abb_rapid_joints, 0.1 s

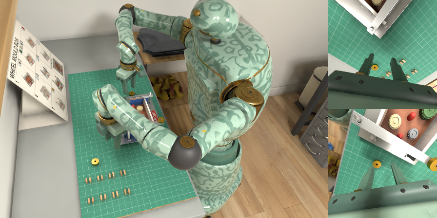R joints 108 42 -91 126 128 -109 -12, 424 -148 64, 0 0 -100, 76 65 0, 45. L joints 110 34 -90 95 132 -113 -54, 547 153 88, -1 0 -100, -46 89 0, 45. Torso joints 202. Base. Camera 598 775 867, -25 -67 -70, -95 29 6
T_ROB_R: MoveAbsJ [108.2,42.4,-91.0,125.9,127.5,-108.7,-12.2], vmax, fine, tool0;
T_ROB_R: g_MoveTo 45.2;
T_ROB_L: MoveAbsJ [110.1,34.0,-90.5,95.4,131.9,-112.7,-54.2], vmax, fine, tool0;
T_ROB_L: g_MoveTo 44.7;
Set_torso [201.6];
Set_base [0.0,0.0,0.0];

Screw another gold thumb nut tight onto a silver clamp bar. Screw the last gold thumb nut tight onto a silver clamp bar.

T_ROB_R: MoveAbsJ [103.4,44.4,-88.1,128.6,126.4,-111.9,-32.3], vmax, fine, tool0;
T_ROB_L: MoveAbsJ [110.2,31.5,-94.9,85.9,128.6,-107.1,-35.4], vmax, fine, tool0;
